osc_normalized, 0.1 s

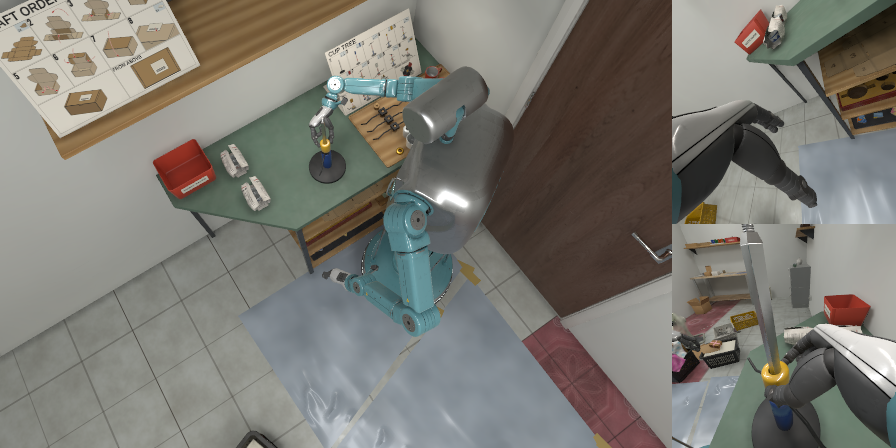R 479 -72 975, -51 49 -71, 71 70 -1, 21, tips 16 22 124, 15 70 125, 7 45 63. L 189 360 800, 0 0 -100, -100 0 0, 96, tips 15 12 123, 21 -106 124, 4 -106 125. Base. Camera -52 740 2586, 19 -31 -93, -89 -46 -3

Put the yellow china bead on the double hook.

[-0.001, 0.000, -0.005, 0.000, 0.000, 0.000, 0.87, 0.000, 0.000, 0.000, 0.000, 0.000, 0.000, 0.000, 0.000, 0.000, 0.000, 0.000, 0.000, 0.000, 0.000, 0.000, -1.00, 0.000, 0.000, 0.000, 0.000, 0.000, 0.000, 0.000, 0.000, 0.000, 0.000, 0.000, 0.000]
